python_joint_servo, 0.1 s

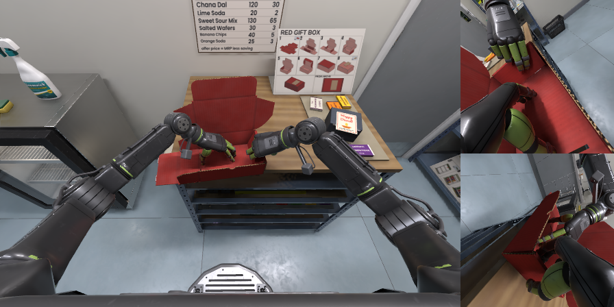R joints 38 34 -41 96 68 -66 -72, 518 -115 899, 47 2 -88, -14 99 -5, 31, tips 15 25 124, 23 71 126, 6 69 126, -10 40 66, -21 39 60. L joints 48 22 -52 76 75 -68 -47, 514 45 865, 1 -2 -100, -15 99 -2, 96, tips 16 8 123, 21 -105 124, 4 -107 125, -13 -107 121, -28 -104 102. Torso joints 475. Base. Head 0 52. Camera 95 -2 1437, 62 0 -78, -1 -100 0
right.servo_j([0.658, 0.587, -0.715, 1.667, 1.190, -1.144, -1.261])
right.gripper.move(0.031)
right.move_thumb(0.015, 0.025, 0.124)
right.move_index(0.023, 0.071, 0.126)
right.move_middle(0.006, 0.069, 0.126)
right.move_ring(-0.010, 0.040, 0.066)
right.move_little(-0.021, 0.039, 0.060)
left.servo_j([0.843, 0.388, -0.913, 1.323, 1.313, -1.183, -0.828])
left.gripper.move(0.096)
left.move_thumb(0.016, 0.008, 0.123)
left.move_index(0.021, -0.105, 0.124)
left.move_middle(0.004, -0.107, 0.125)
left.move_ring(-0.013, -0.107, 0.121)
left.move_little(-0.028, -0.104, 0.102)
torso.move(0.475)
base.move(0.000, 0.000, 0.000)
head.move(-0.006, 0.901)

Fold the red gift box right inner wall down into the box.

right.servo_j([0.660, 0.587, -0.715, 1.663, 1.192, -1.145, -1.264])
right.gripper.move(0.025)
right.move_thumb(0.015, 0.030, 0.124)
right.move_index(0.024, 0.071, 0.125)
right.move_middle(0.006, 0.067, 0.125)
right.move_ring(-0.010, 0.040, 0.067)
left.servo_j([0.825, 0.388, -0.918, 1.296, 1.316, -1.177, -0.856])
left.move_index(0.021, -0.106, 0.124)
left.move_middle(0.004, -0.101, 0.127)
left.move_ring(-0.013, -0.106, 0.121)
